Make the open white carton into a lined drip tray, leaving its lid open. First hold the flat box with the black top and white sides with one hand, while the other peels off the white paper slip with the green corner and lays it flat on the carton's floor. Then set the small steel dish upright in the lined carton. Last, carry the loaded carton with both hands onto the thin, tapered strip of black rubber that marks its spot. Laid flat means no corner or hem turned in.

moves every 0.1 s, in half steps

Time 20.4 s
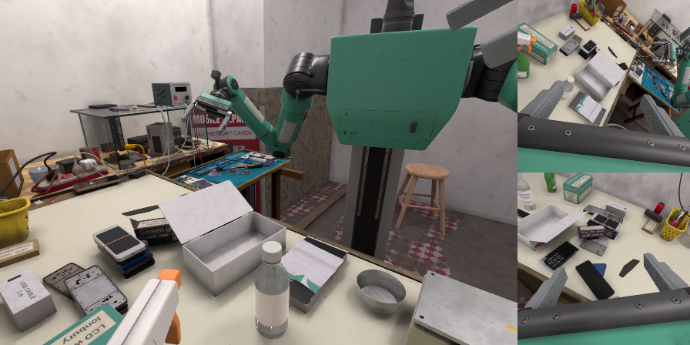C520 R454535453471549417406469514110e523573538 L548492320424549544530466589110e650529327

R502498501500500500460 L502498501500500500460
R490506489504498505460 L499510504502498497460
R475520469511496509460 L494528506504494493460
R464532445513492513460 L487550508508490488460
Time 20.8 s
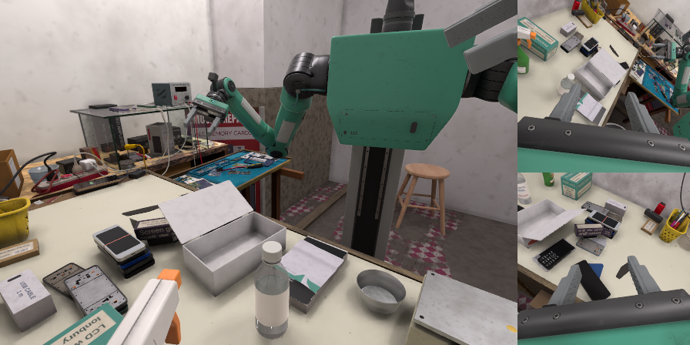C520 R450538448471551419407464510057e519573538 L547497321425550543526463589055e651530327

R463538425516492515460 L483566511511486483460
R471536409516492515476 L481576514511484479474
R486532400515494514500 L480578513511484479500
R500530397513494513500 L480578513513484480500
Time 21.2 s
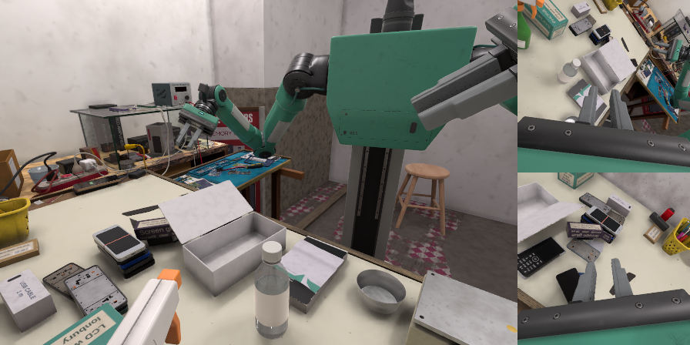C520 R445547429470557423411454501022e503572534 L542513323428558539510453588018e652535329

R510526397511494512500 L481578514513484480500
R522522397511494512500 L481580514513484480500
R531520398510496511500 L481578514511484479500
R540516399509496508500 L481578514511484479500e488526511
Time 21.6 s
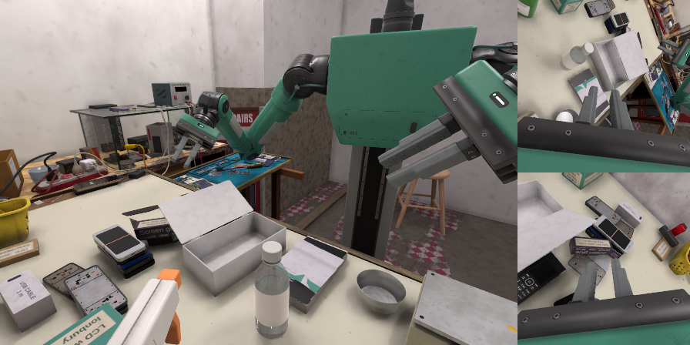C520 R449552407468560427415447494022e487571524 L538530326433565536491445583018e652539331

R549514403509496508500e437514411 L481576514512482482500
R559512407509496508500e473548380 L480578516512482482500
R566510410507494507500e511574355 L481578514511484479500
R575506415507494507500e518562359 L483578515511484479500
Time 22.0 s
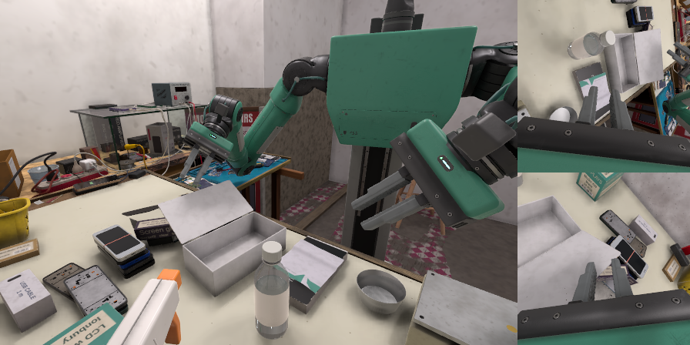C520 R461555387467563430419443487022e480579500 L533547329439572534473440576018e649544333

R582504422509494508500e527550367 L483580515513484480500
R588500431508496510500e530538377 L480578516513484480500
R594500437509494508500 L481576514513484480500
R597498446511494509500 L481578514511482479500
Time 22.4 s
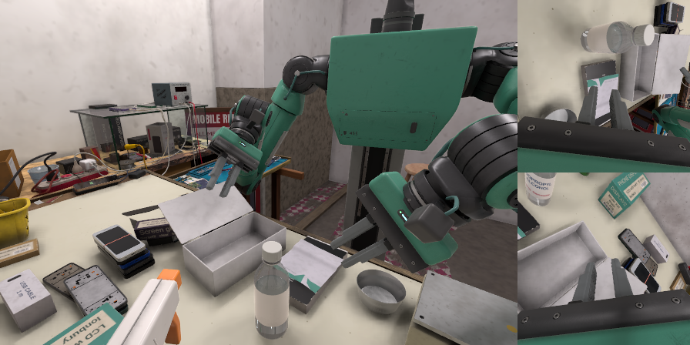C520 R479556373465565433423439481022e486587474 L529564332446577535455439565018e644549336

R601496456511494509500 L482576517511484479500
R605496468511494512500e547514406 L483572515510484480500
R608494477513492513500e585524407 L484564513511486483500
R611498491516490515500e613530419 L488552511509488487500
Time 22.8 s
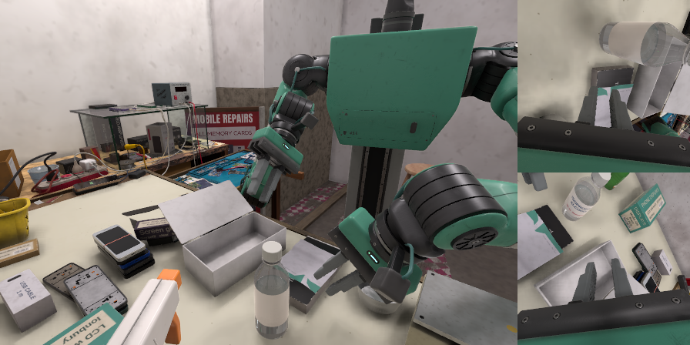C520 R501556366462568437430434472022e496591454 L525580334453581536440441554018e639553338

R609506505520488518500e625528443 L492536509505492492500
R592530505521488519500e625528484 L497522505502496494500
R568558494521490519500e616526523
R548578479520492518500e607522541
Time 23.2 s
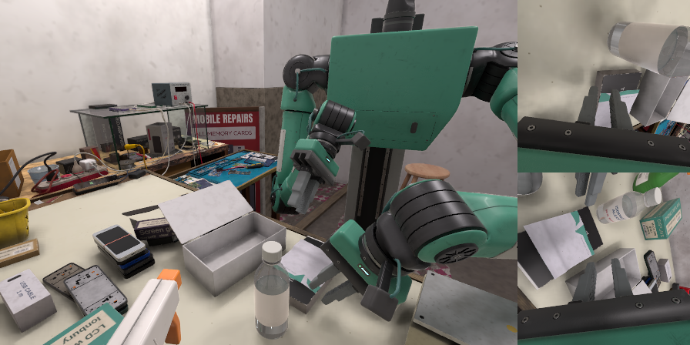C520 R519564366457571445442431456022e522597449 L524584335455582536436443552018e637554339

R537582465516492515500e595514538
R530570465513492513500e555508522
R520550473510494511500
R510528485
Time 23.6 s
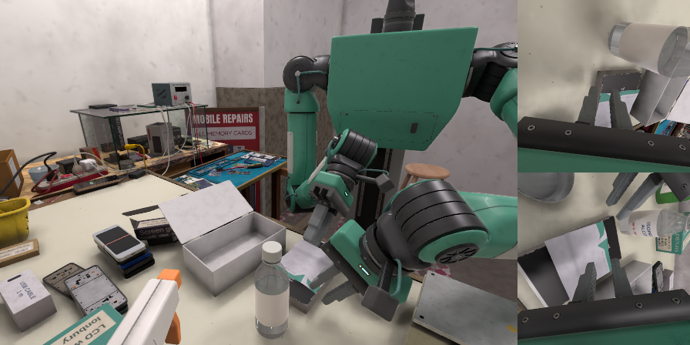C520 R524578359453572449451430447022e535599454 L524584335455582536436443552018e637554339

R503512495
R502502501
hold
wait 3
R501496503 L501496503
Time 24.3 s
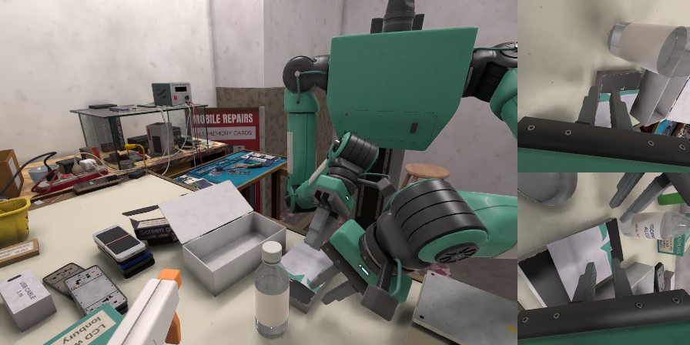C520 R524579358453572449451430448022e535599455 L524584335455582536436443552018e637554339

hold
hold
hold
R498506503 L493510507
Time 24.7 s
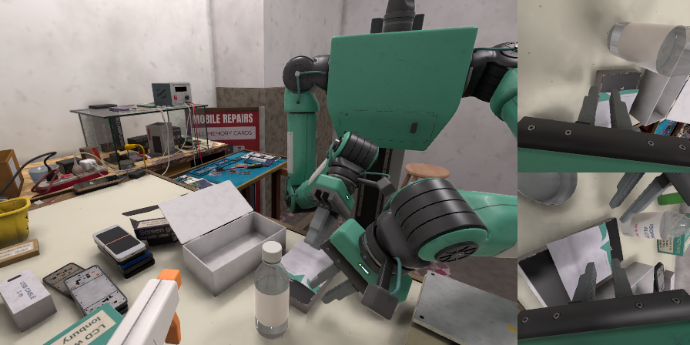C520 R524578358453572449451430448022e535599455 L524584335455582536436443552018e637554339

R496516507 L485520512
R496522507 L484526513
R498522506 L488524511
R499518504 L492524509
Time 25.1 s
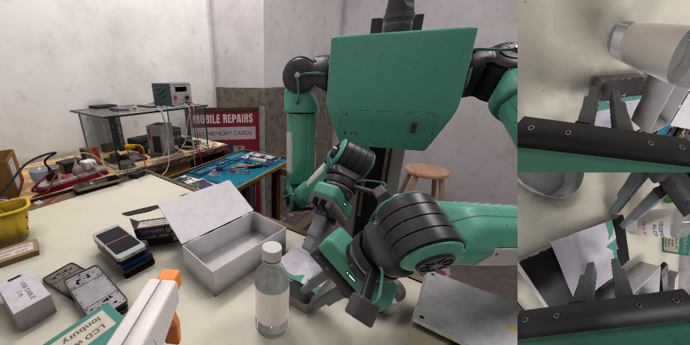C520 R524583359453572449451431447022e534599459 L521589337455582536436443552018e634556341

R501514503 L493520507
L496512507
R501502503
hold
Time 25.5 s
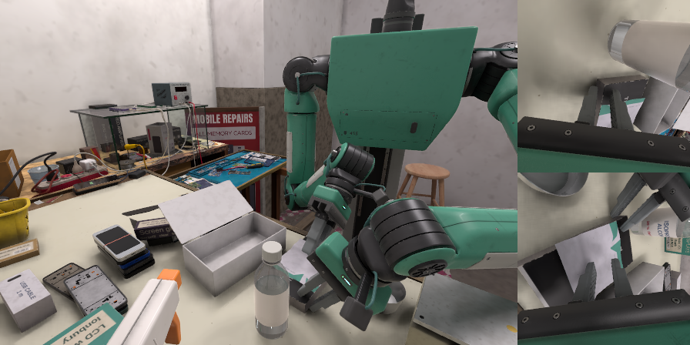C520 R524585360453572449451430448022e534600460 L520591338455582536437442552019e634557342

L502502501500500500491
hold
hold
hold
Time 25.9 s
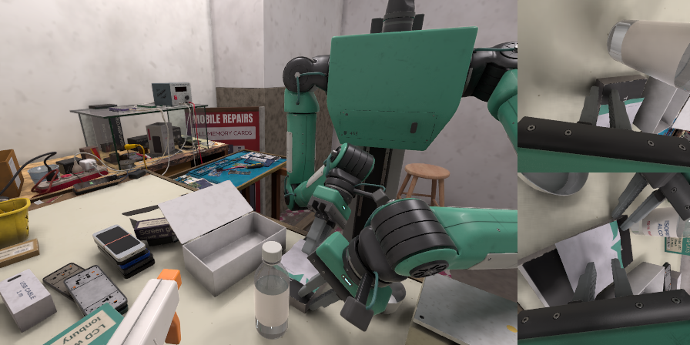C520 R524585360453572449451430448022e534600461 L520591338455581536437442551016e634557342

hold
L502504501499500497505
hold
hold
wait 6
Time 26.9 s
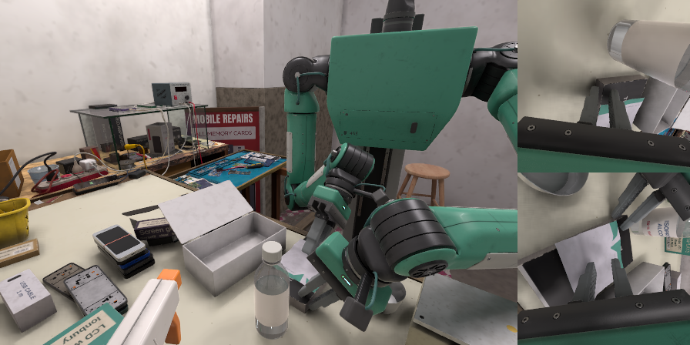C520 R524585360453572449451430448022e534600461 L520591338455582537437442551015e633557342

hold
hold
hold
hold
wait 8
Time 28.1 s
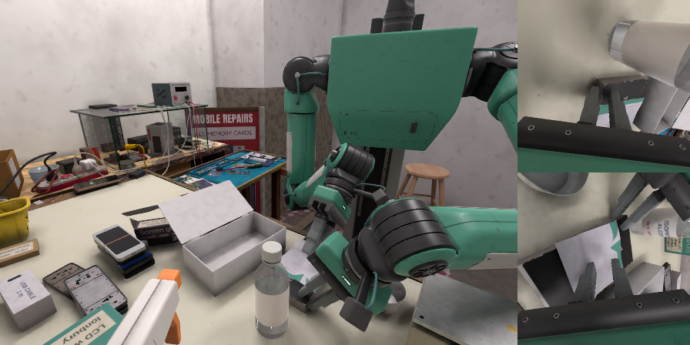C520 R524585360453572449451430448022e534600461 L520591338455582537437442551015e633557342

hold
hold
hold
hold
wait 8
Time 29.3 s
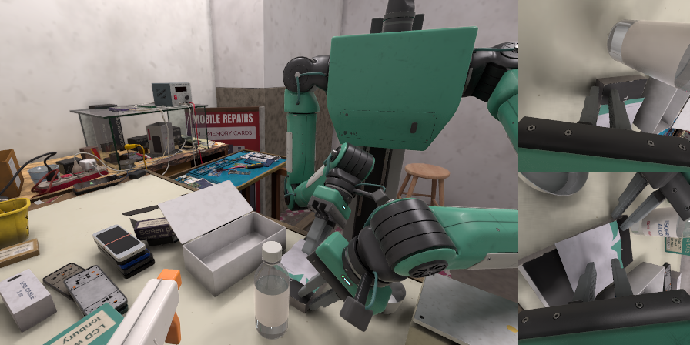C520 R524585360453572449451430448022e534600461 L520591338455582537437442551015e633557342

hold
hold
hold
hold
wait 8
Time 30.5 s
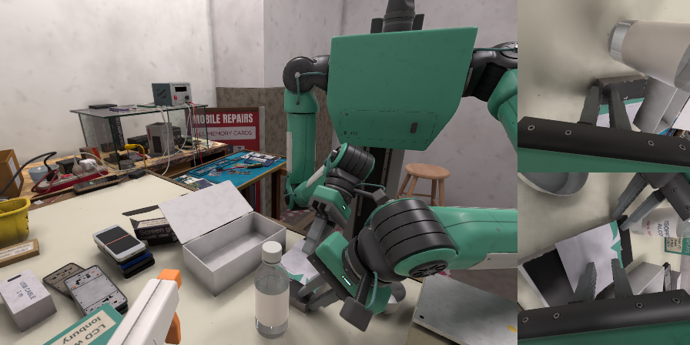C520 R524585360453572449451430448022e534600461 L520591338455582537437442551015e633557342

hold
R500506500
R502512504e493500507
R513510516e497500515
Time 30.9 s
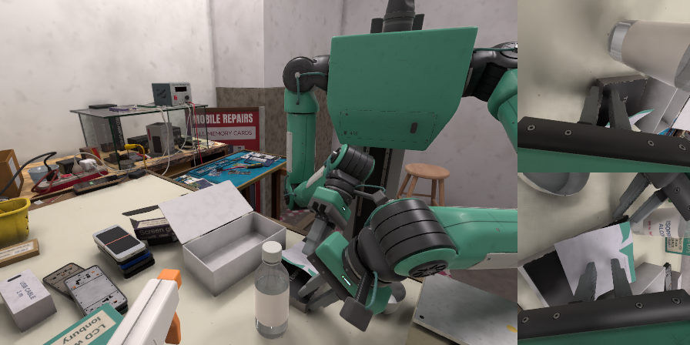C520 R524585360453572449451430448021e534600461 L520591338455582537437442551015e633557342

R526508529
R535508537
R538508541
R535508537
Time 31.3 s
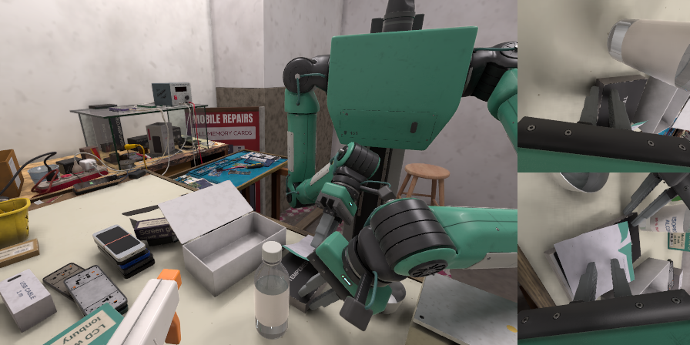C520 R530585366453571448451430448020e537600467 L520591338455582537437442552015e633557342

R530506534e509500523
R526494529503500499500e511500512
R525482528e536498511
R535484537e559494531 L500504500498500499500
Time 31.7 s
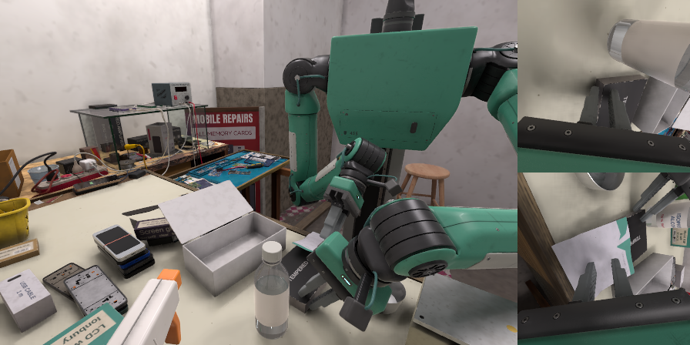C520 R535585372453572449451430448022e541600471 L520591338455582537437442552015e633557342

R543496547
R531514537 L502504501
R513524516
R504520505
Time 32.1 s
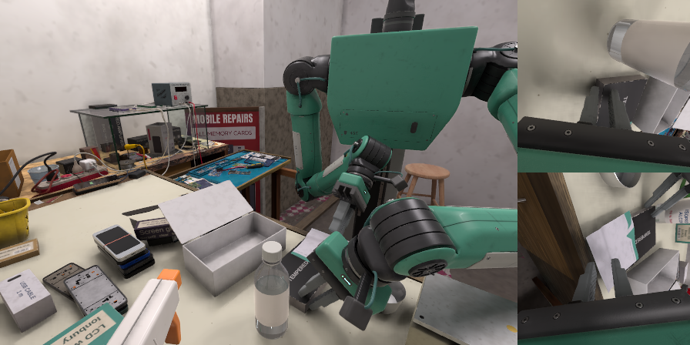C520 R542586379453572449451430447022e547599480 L520591338455582536437442552015e633557342

hold
hold
hold
R496498502500490500500
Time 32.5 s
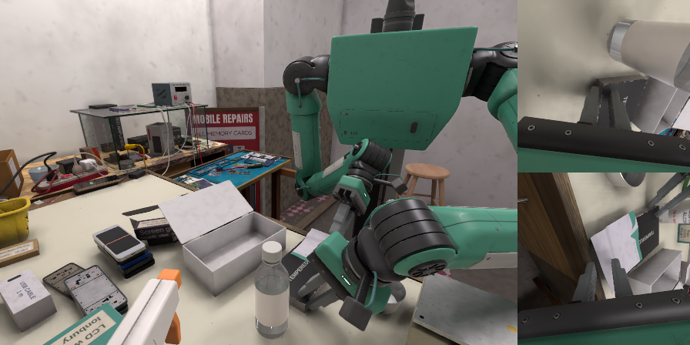C520 R542587379453572449451431447022e547599481 L520591338455582537437442552015e633557342

R494498506500480500500
R493500507500480500500
R492502505500484500500
R491508496500490500500
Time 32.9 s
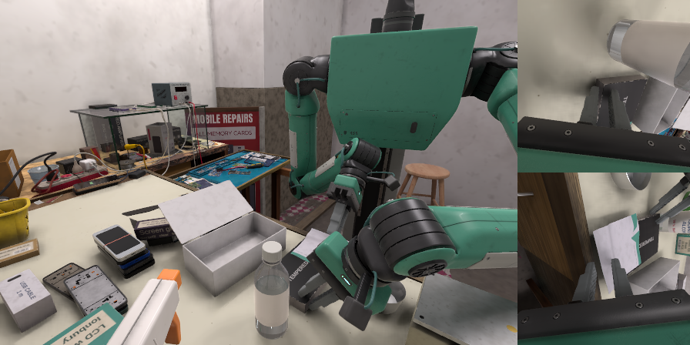C520 R541587380459572444457431442022e541599485 L520591338455582536437442552015e633557342

R489514488e477502495
R488514482
R489506483
R494494494
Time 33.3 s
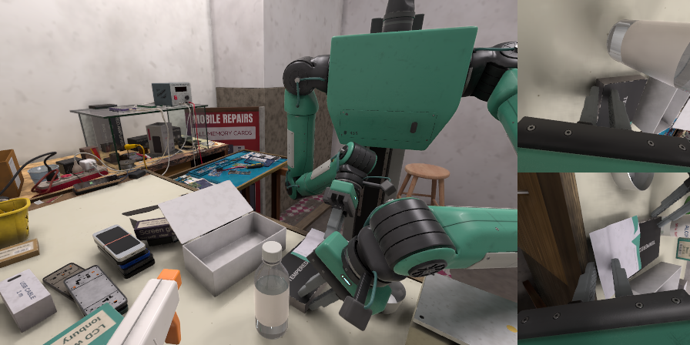C520 R539589377461572443459431441022e538599483 L520591338455582536437442552015e633557342

R501486503500500500478
R502482504
R500484500
R500486500
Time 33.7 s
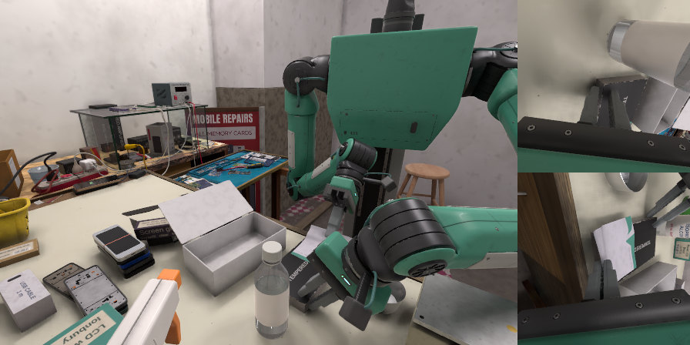C520 R538587377461572443459431440002e539599481 L520591338455582536437442552015e633557342

R499482502
R491462506500504500500
R481440507500506500500e536500459
R467420500501510498500e564496435
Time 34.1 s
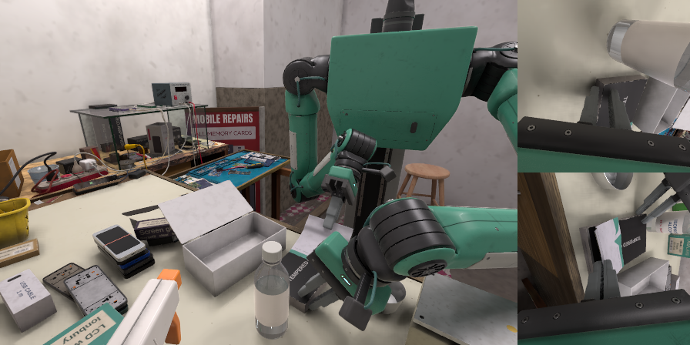C520 R536579378460572444458431441002e543600477 L520591338455582536437442552015e633557342

R453414491501514498500e560492405
R429428485503518499500e510492394
R408448483503516499500e471494402
R393462488501514498500e458492422
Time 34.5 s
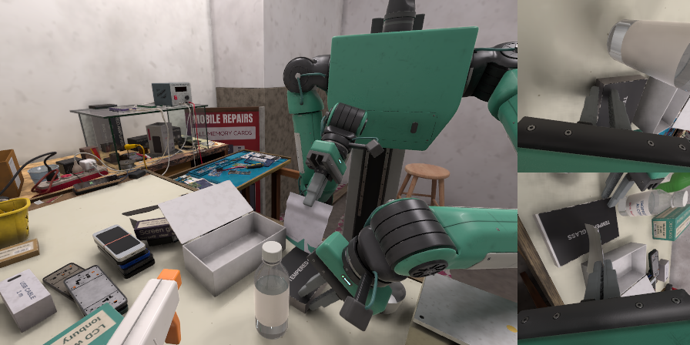C520 R522564375455574450451432445002e547598457 L520591338455582537437442552015e633557342

R391468495501510498500e461492439
R394474502501508498500e476490453
R400482506e486492462
R421488508
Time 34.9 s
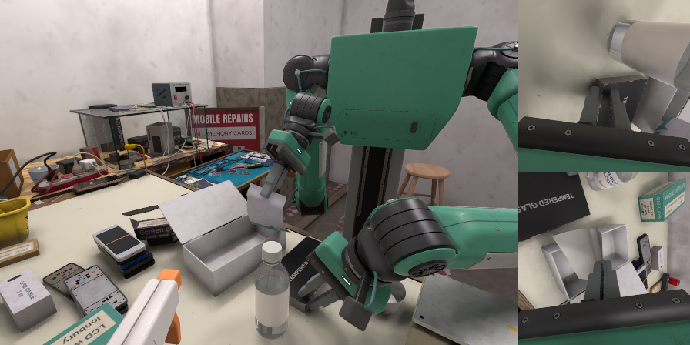C520 R500559374453575453447434447002e541596446 L520591338455582536437442552015e633557342

R445492507
R472496506
hold
hold
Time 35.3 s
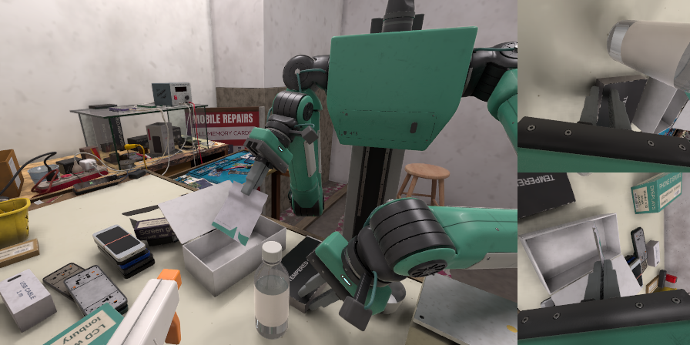C520 R492558375453574453447433448002e538596444 L520591338455582536437442552015e633557342

R502498501
hold
hold
hold
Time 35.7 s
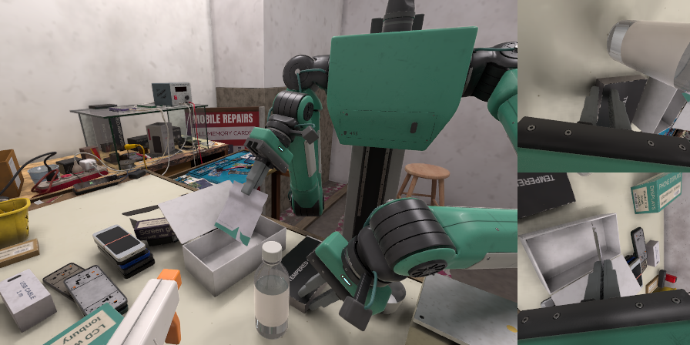C520 R492558375453574453447433448002e538596444 L520591338455582536437442552015e633557342

hold
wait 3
R500520500500502500500
R498542499
R499554502
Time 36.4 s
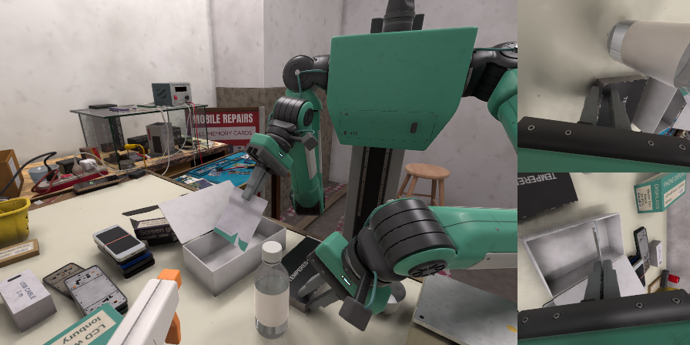C520 R492562375452574453447433448002e540597448 L520591338455582536437442552015e633557342

R499556502e513510561
R499556502e509508559
R499556502e511506553
R502556501e513506549
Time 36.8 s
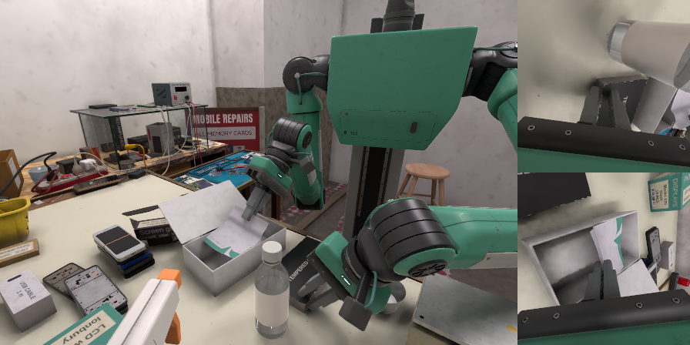C520 R492575375452574453447433448002e543599461 L520591338455582536437442552015e633557342

R502554501e511504545
R499550502e510502540
R499542502500500500512e507500533
R501524503
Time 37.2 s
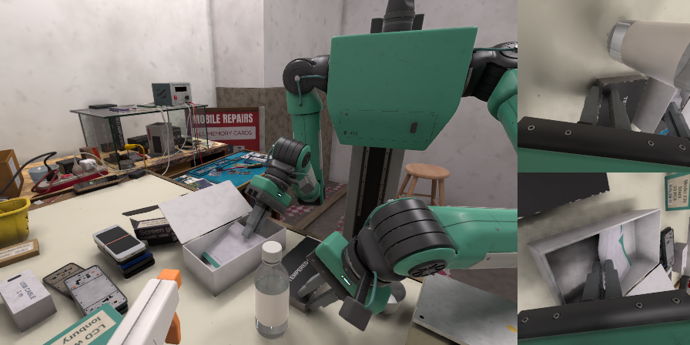C520 R492585375452574453447433448013e545599470 L520591338455582536437442552015e633557342

hold
hold
R502496501
R509486508
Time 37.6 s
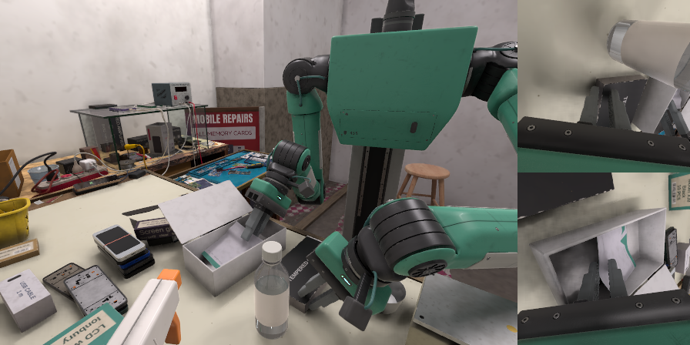C520 R492586375452574453447433448014e545599471 L520591338455582536437442552015e633557342

R515474514
R508472510505500496500
R495474497508500491500
R478478479515500484500
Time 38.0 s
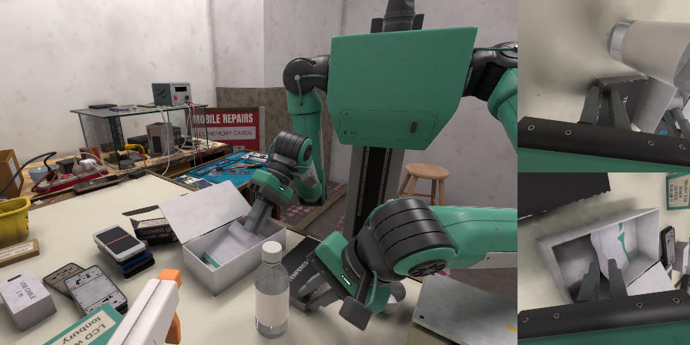C520 R493581377455577455445436446014e546599465 L520591338455582536437442552015e633557342

R469484468521500478500
R473500473520500480500e461488410
R480518482515500484500e474492452
R490534493509500489500e490498486
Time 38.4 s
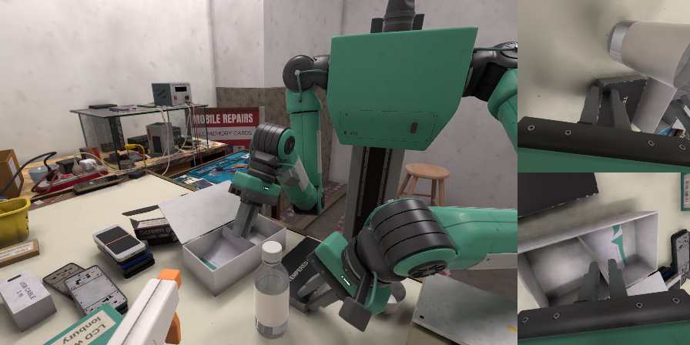C520 R487582371466588467437453438014e539597447 L520591338455582537437442552015e633557342

R498542499507500493500
R501544503506500494500
R501536503506500494500
R500522500
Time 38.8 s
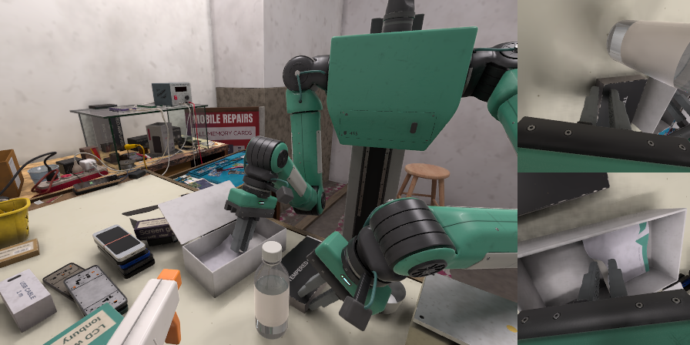C520 R487590371471591471435459436014e540597449 L520591338455582536437442552015e633557342

hold
hold
hold
R503474499489502495500 L502504501500500500510
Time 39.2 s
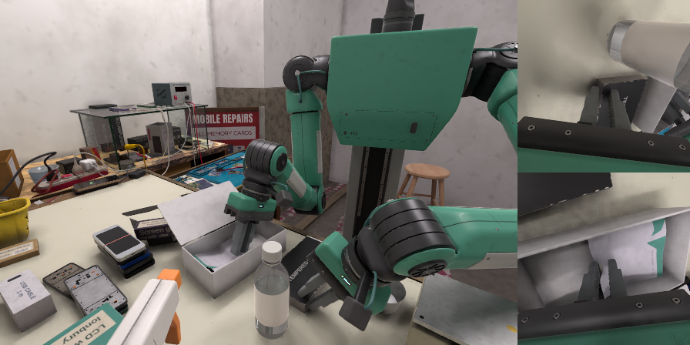C520 R487591371471591472435460436014e540597449 L520591338455582536437442552015e633557342

R502448497480502490500 L504500501498500499507
R501428496472500484500e490490467 L509474497498502499500
R497422493472500481508e465492470 L516452494496504499500
R491438496479500484500e464492471 L517458497494508501500
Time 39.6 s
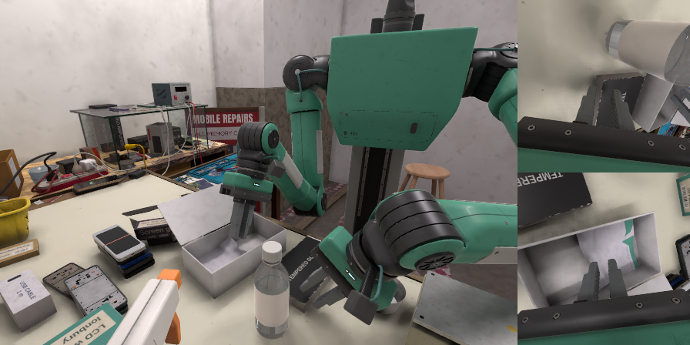C520 R487580370479588458431456443014e538596443 L521588337456582536437443553022e635555340

R486464496489500488500e475490472 L513482502494510501500
R484478495493498488500 L513494502494508501500
R485480497495498490500 L513494502493508500500
R485480497494500491500e478492479 L512494503493510500500
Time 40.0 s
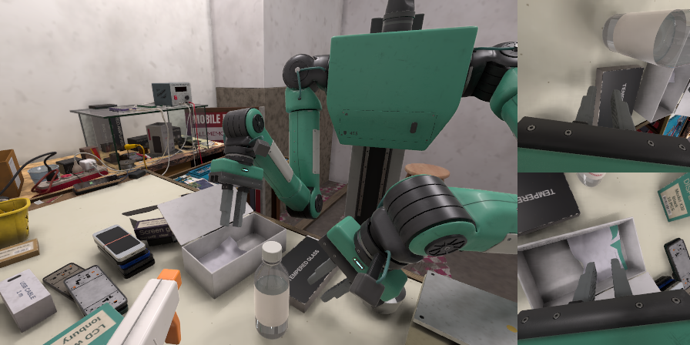C520 R483572368488586450427459446022e534594438 L524584337458584535441445560022e637553339

R480478494491500492500e415504523 L511492505494510501500
R472476496493498488500e355502553 L515494503492512502500
R448470495496494476500e331480543 L523494505484520502500
R430464490500490467500e330456523 L533496507480528501540
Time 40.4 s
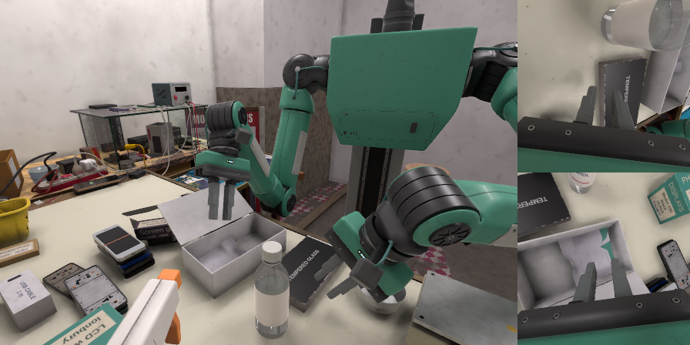C520 R477567367498585447424464446022e509593444 L527583338460586533449450570022e639552338

R419464488507486467500e329438520 L539496506479530503540
R422470492514484471500e340424522 L539496506479532503540
R430478497521484475500e360418521 L537494505477532502540
R441486499522484481500e388420515 L536494507477532502529
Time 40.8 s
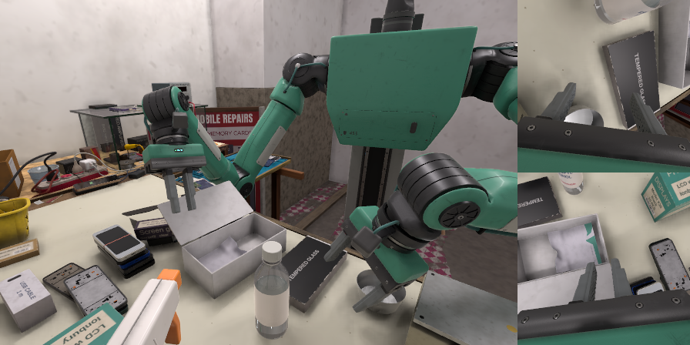C520 R462562364520587454424484437022e476578448 L534582339465589528465460585078e645549336

R457490500519488486500e421436508 L539496506477532502500
R473492501511492490500e453456503 L539494506479532503500
R488494500505496496500e478478500 L539494506479530503500
L537494505479530503500
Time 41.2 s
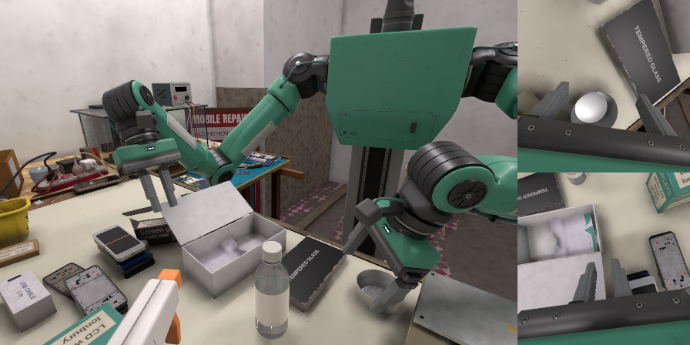C520 R454560364532589467429500430022e464568449 L543581340470593520490476597097e651547334

L537494505479532503500
R503498502 L536494504477532502500
L534496506477530502500
L533496505482526502500
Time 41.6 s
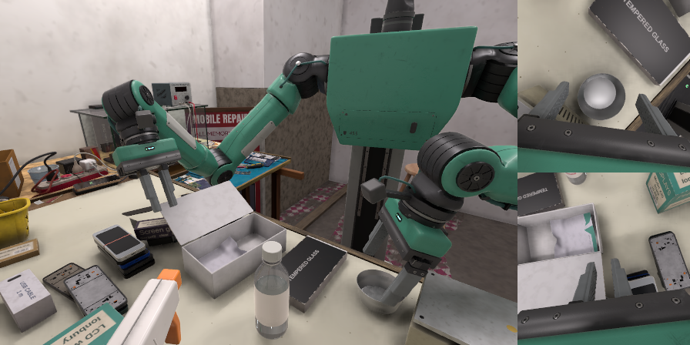C520 R454560364532589467429500430022e464568450 L549581341471595512510491599097e658544333

L526496505487520501500
L518496502490514501500
hold
hold
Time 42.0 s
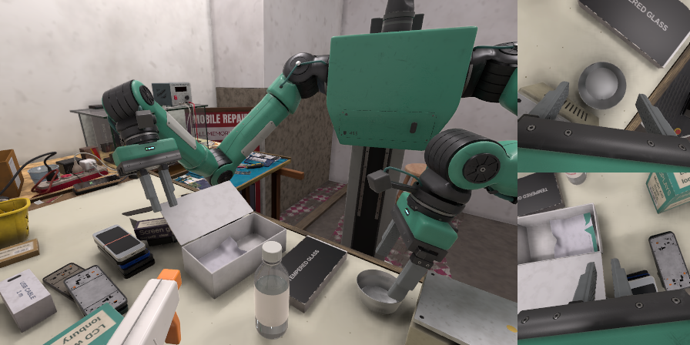C520 R454560364532589467429500430022e464568450 L554580341472596507524500597097e661542333

hold
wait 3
R504496501 L503498499
hold
hold
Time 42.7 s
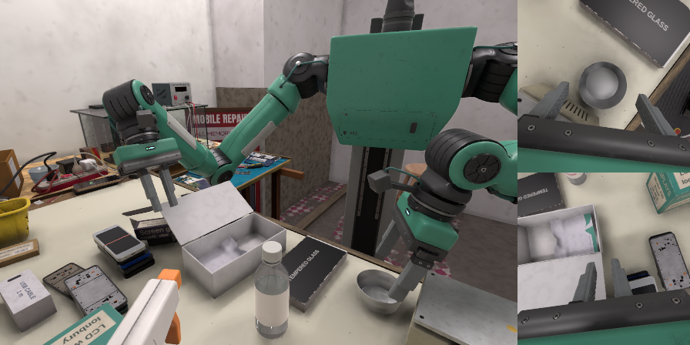C520 R454560364532589467429500430022e464568449 L554580341472596507524500597097e661542333

R502498501
hold
L499514502
L495536504
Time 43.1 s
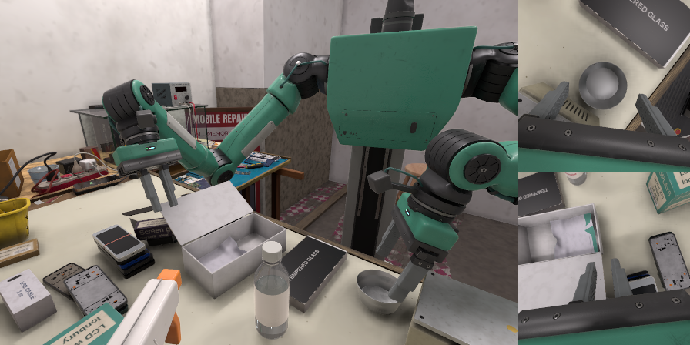C520 R454560364532589467429500430022e464568449 L554581341472596507524500597097e661543333

L492548505
L491546503
L493528503
hold
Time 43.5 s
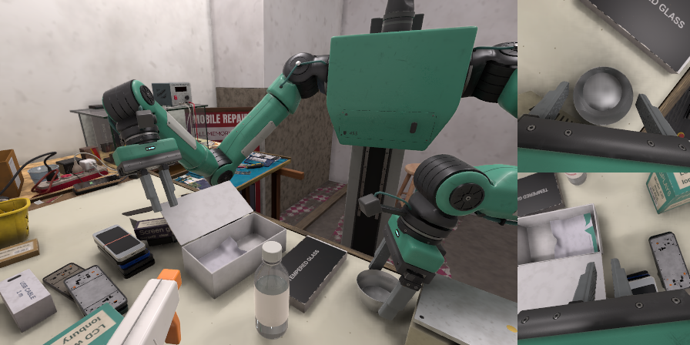C520 R454560364532589467429500430022e464568449 L552590341472596507524500597097e660547335

L502500501
L502498501500500500475
hold
hold
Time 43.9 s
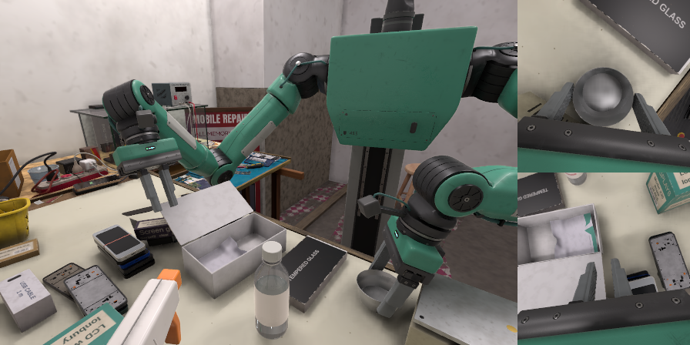C520 R454560364532589467429500430022e464568449 L552590342472596507524500597078e660547335

hold
hold
L495482504500502500500
L486460507500502500490
